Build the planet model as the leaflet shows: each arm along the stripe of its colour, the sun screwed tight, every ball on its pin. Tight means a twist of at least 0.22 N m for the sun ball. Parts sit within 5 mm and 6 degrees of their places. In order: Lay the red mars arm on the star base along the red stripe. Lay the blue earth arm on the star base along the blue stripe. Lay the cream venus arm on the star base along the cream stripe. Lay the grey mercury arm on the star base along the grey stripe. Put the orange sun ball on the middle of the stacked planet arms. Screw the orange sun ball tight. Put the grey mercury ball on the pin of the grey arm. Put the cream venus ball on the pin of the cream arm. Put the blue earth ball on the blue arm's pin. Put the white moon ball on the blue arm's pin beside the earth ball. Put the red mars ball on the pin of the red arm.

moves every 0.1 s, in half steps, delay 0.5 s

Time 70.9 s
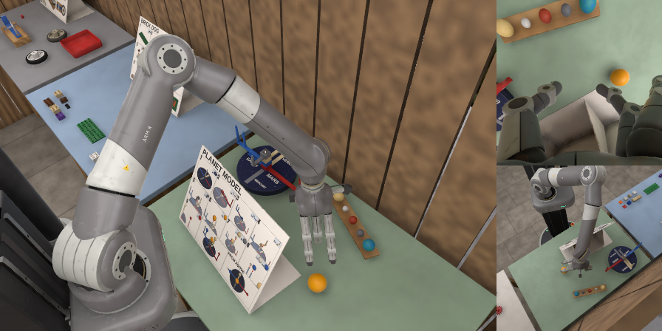C549 R531748401505600495497495400063t500456675i530624657m500542678r470624657e455614418

R465522465500512502500
R479522485
R492518496
hold
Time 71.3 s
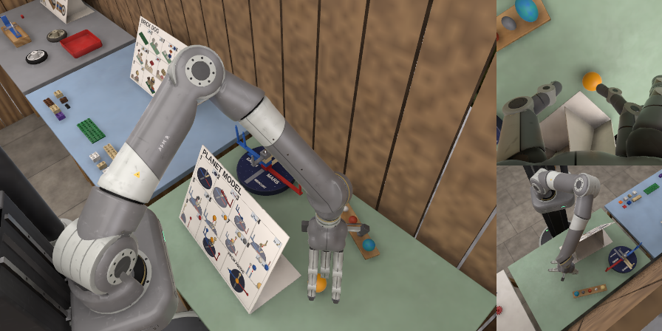C549 R532753379500600494479495402063t500456675i530624657m500542678r470624657e467615412

hold
R500500500
R500500500500502500500
hold
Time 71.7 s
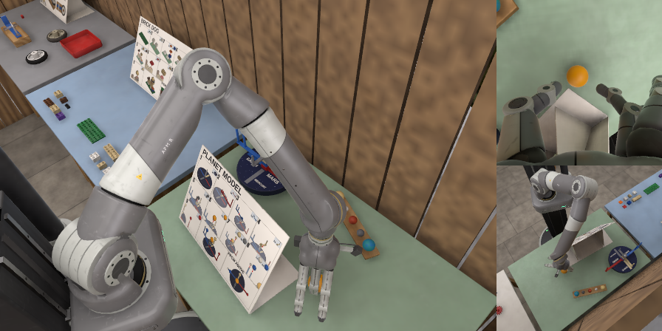C549 R527758374499600495473495404063t500456675i530624657m500542678r470624657e469616411

R500500500
hold
hold
R502516500
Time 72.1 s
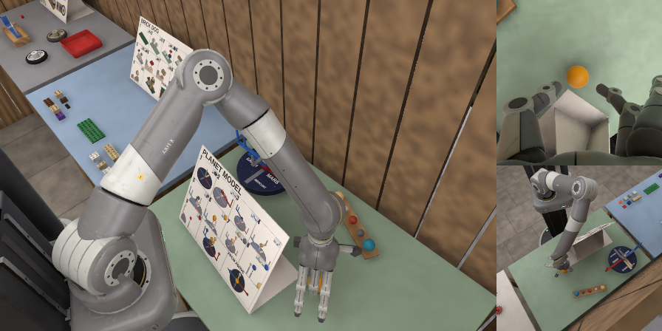C549 R527758374499600495473494404063t500456675i530624657m500542678r470624657e469617411

R504532500
R504544500
R502546500
R500536500e512530506
R500522500
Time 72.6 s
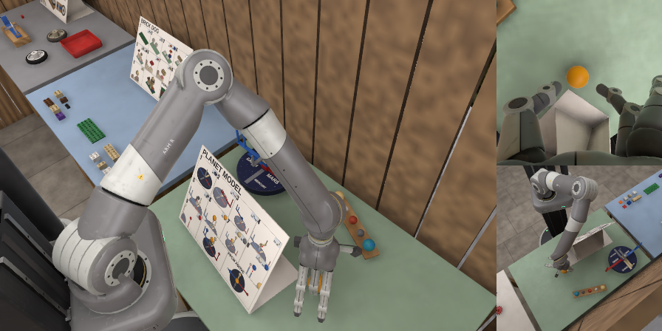C549 R527759374499600495473494404063t500456675i530624657m500542678r470624657e470618411

R500510502
R500504500
hold
hold
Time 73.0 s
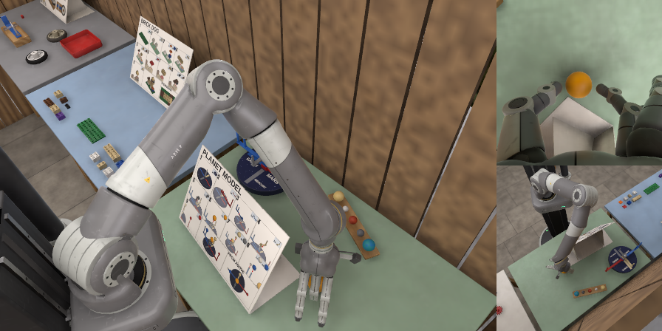C549 R527769374498600494473494404063t500456675i530624657m500542678r470624657e474625412

Rt500504501m500495500
Rt500512501m500488500
Rt500512500m500488499
Rt500504499m500495499
Rt500509497i500495504m500486496r500495504
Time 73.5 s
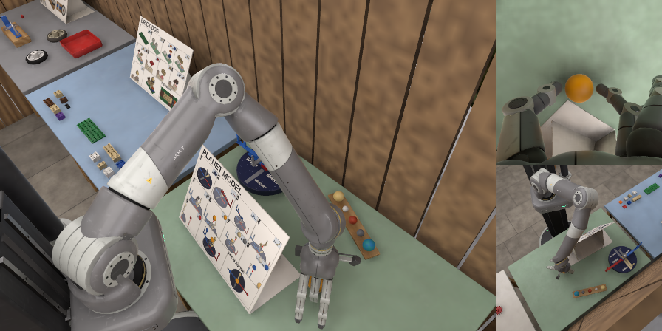C549 R527770374499600494473494404063t500456675i530624657m500542678r470624657e474626412

Rt500515495i500493506m500475492r500493506
Rt500519494i500492506m500470490r500492506
Ri500492506r500492506
Rt500519495i500492506r500492506
Ri500492505r500492505
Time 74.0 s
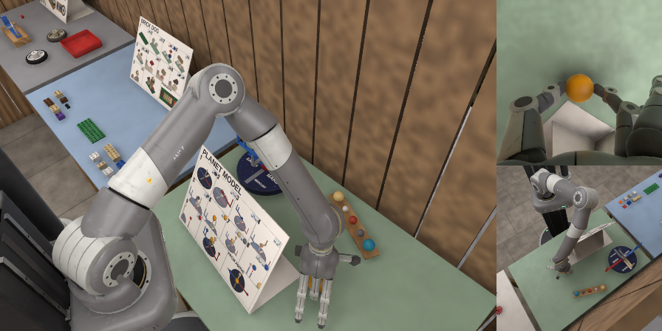C549 R527770374499600495473494404047t500464676i530624657m500534678r470624657e474626412

Ri500492505r500492505
R500498500500498500500i500492505r500492505
R502486502500494500500i500492505r500492505
R506474510500488500500i500492505r500492505
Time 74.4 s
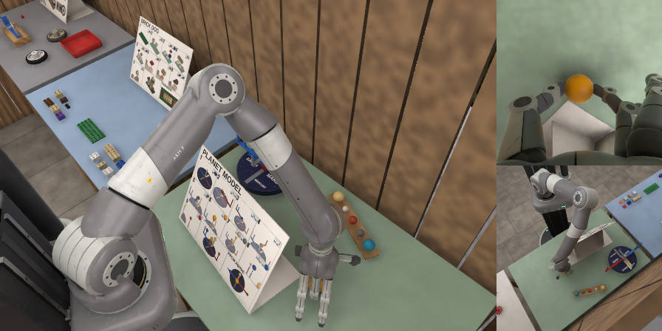C549 R527770374499600495473494404043t500465675i530615664m500532677r470615664e474626412

R515464533500462500500i500491504r500491504
R526460557500436500500
R527458567500422500500
R523458569500418500500
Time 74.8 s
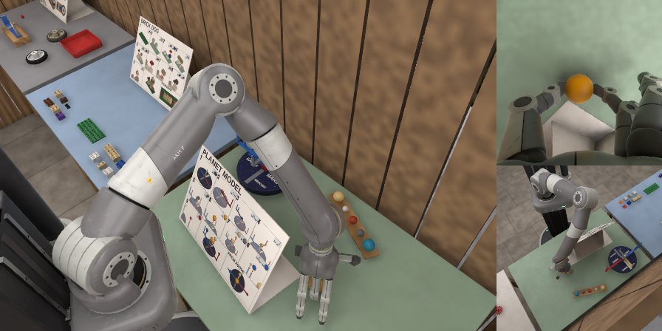C549 R527770374499600494474494404043t500465675i530606671m500532677r470606671e474625412

R511458570500418500500
R497462572500418500500
R487464570500418500500
R481464569500418502500
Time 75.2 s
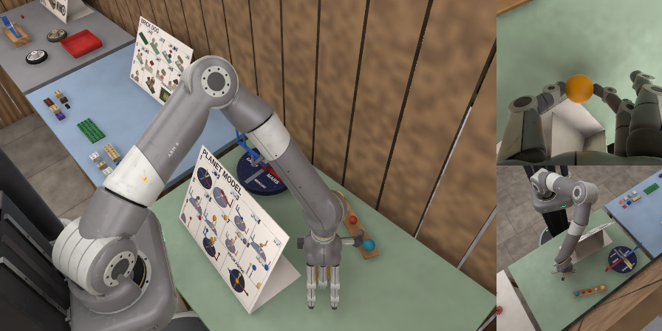C549 R532762383501600495509494401043t500465675i530596675m500532677r470596675e470617411

R475464569500418502500
R471466569500418500500e472464489
R469466569500418500500
R467466571500418500500
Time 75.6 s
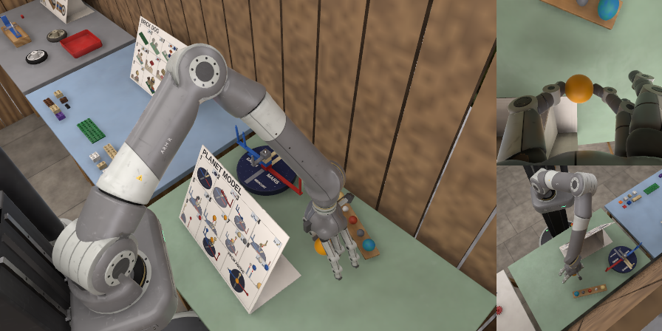C549 R533753399504600496567494426043t500465675i530595676m500532677r470595675e465608408

R465466569500420500500
R463466569500418502500
R461468569500418502500
R463472569500418502500
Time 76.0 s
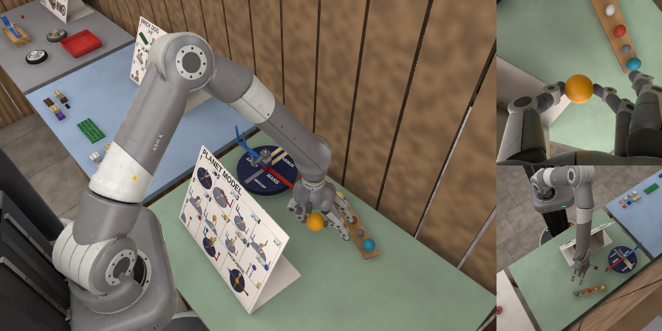C549 R527745414506600499598494481043t500465675i530595676m500532677r470595675e459600405

R463474569500418500500
R465474569500420500500e494492496
R465476569500418502500e500498498
R467480571502418502500e506502498
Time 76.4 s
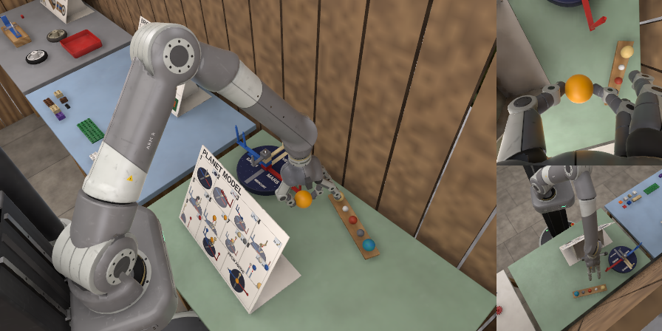C549 R520738430505600502590494544043t500465675i530595675m500532677r470595675e456594401

R469486569502418500500e510506500
R469488567500418500500
R469492569500418500500
R471498569500418500500
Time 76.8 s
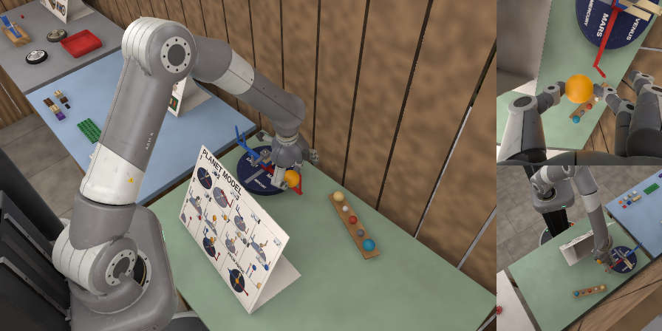C549 R511732446503600505546494589043t500465675i530595675m500532677r470595675e455592400

R473504567500418500500
R475508567502418500500
R475512569502418500500
R475516567500420500500
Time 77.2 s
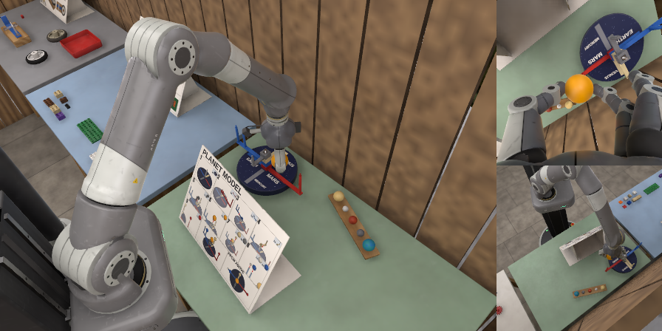C549 R504729461499600505483495598043t500465675i530595675m500532677r470595675e458594401

R480524555500432500500
R484528541502450500500
R491526522502472500500
R498518506
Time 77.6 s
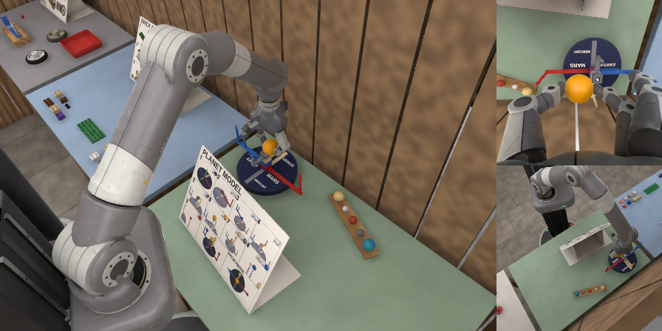C549 R498730476496600504427495568043t500465675i530595675m500532677r470595675e463603406

R500510500
hold
hold
hold
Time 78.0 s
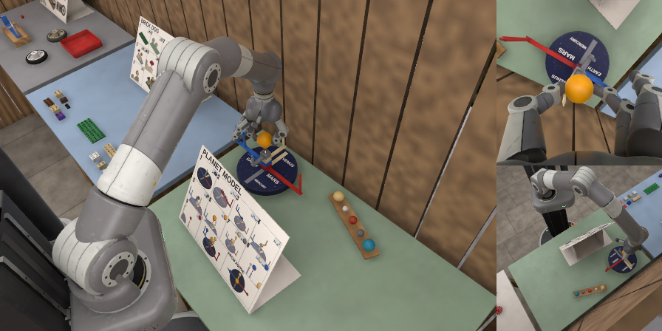C549 R494735487495600501404494528043t500465675i530595675m500532677r470595675e465612411

hold
hold
hold
R502506500e496504506
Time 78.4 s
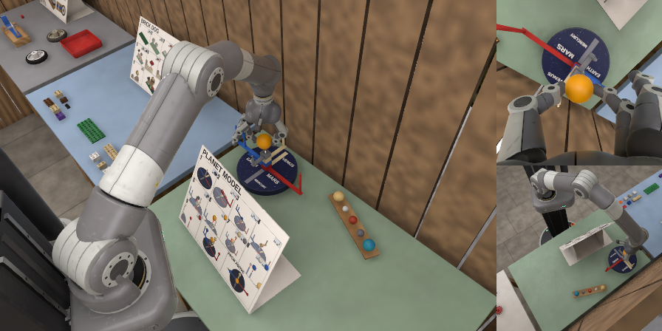C549 R494737487495600502404494527043t500465675i530595675m500532677r470595675e465613411

R502512500
R502514500500498500500
R502512500
R500510500
R500510500
R500510500
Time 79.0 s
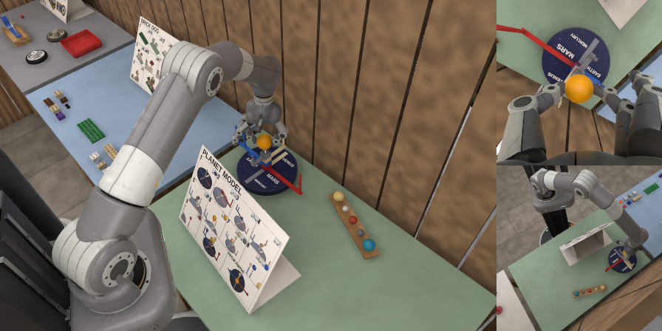C549 R494739487495600502404494527043t500465675i530595675m500532677r470595675e465613412

R500508498
hold
R500500500
hold
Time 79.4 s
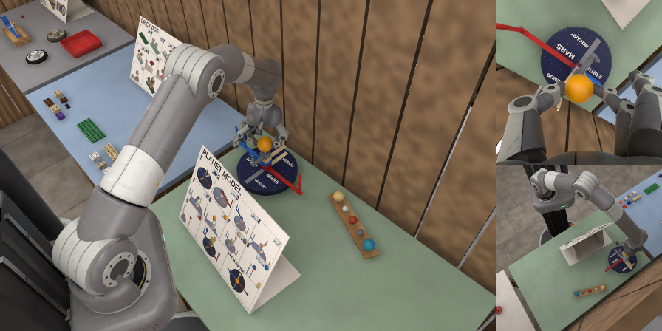C549 R494741488495600502404494527043t500465675i530595675m500532677r470595675e466615413

hold
R500500500500524500500
R500500500500550500500
R500500500500576500500
R500500500500596500500
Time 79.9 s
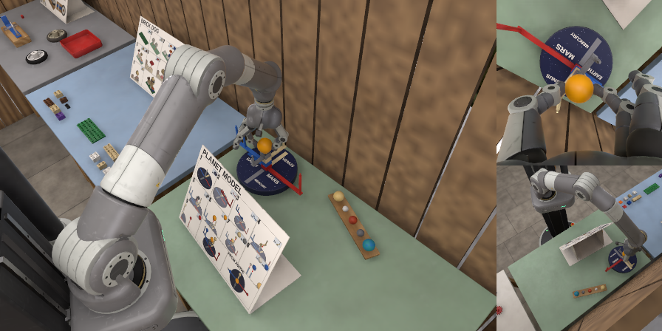C549 R494743487495600502404494527043t500465675i530595675m500532677r470595675e466616413

R500500500500604500500
R500500500500604500500e455490518
R500500500500606500500
R500500500500608500500
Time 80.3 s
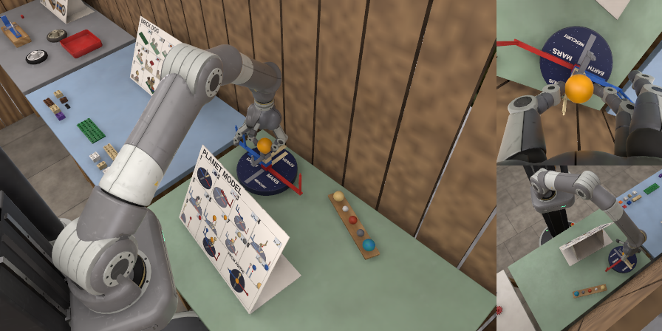C549 R494743487495600503419494559043t500465675i530595675m500532677r470595675e463614414

R500500500500608500500
R500500500500608498500
R500500500500610498500
R500500500500610500500
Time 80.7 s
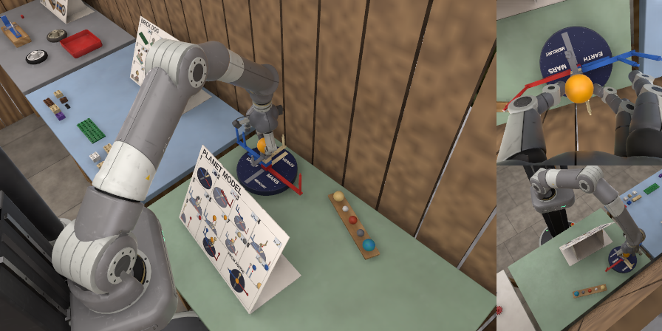C549 R494743487499600505487494599043t500465675i530595675m500532677r470595675e454612418

R500500500500610500500e447524526
R500500500500608498500
R500500500500608498500
R500500500500610500500
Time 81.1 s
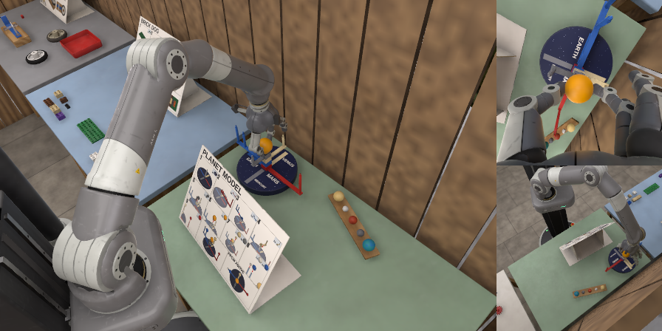C549 R494743487504600504565494576043t500465675i530595675m500532677r470595675e443614423

R500500500500610500500
R500500500500608498500
R500500500500608498500
R502500500500608500500e477544517
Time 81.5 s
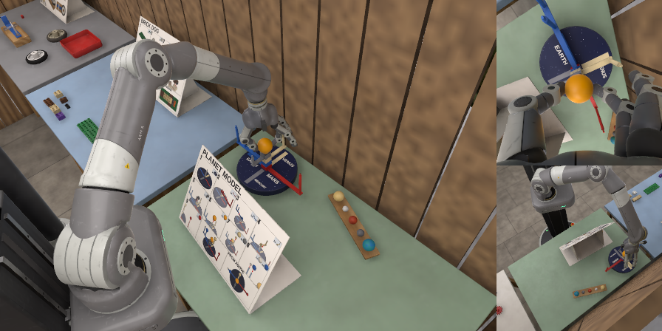C549 R494743488506600500600494501043t500465675i530595675m500532677r470595675e433619428

R502500500500608500500
R502500500500608498500
R502500500500590498500
R500500500500566500500
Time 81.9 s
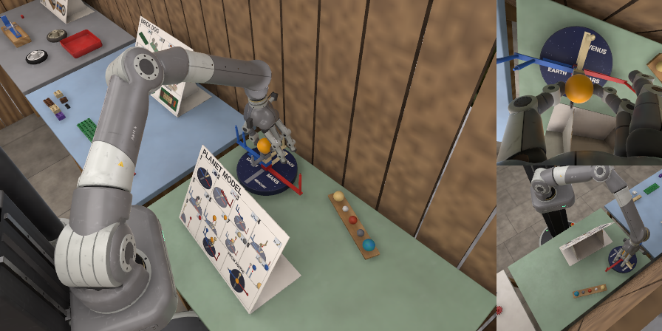C549 R494743488504600496567494426043t500465675i530595675m500532677r470595675e427627432

R500500500500538500500
hold
hold
Rt500516496i500499501m500475492r500499501
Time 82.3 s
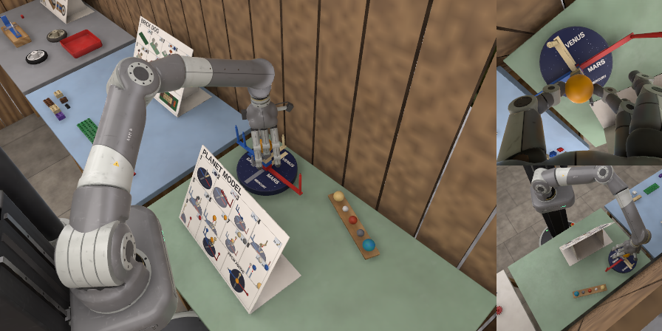C549 R494743488500600494495494400043t500466675i530595675m500532677r470595675e423635434

Rt500507499m500489498
R500500500500498500500t500499500i500500499m500501500r500500499
R500500500500496500500t500498500i500500499m500502500r500500499
Rt500497500m500502500
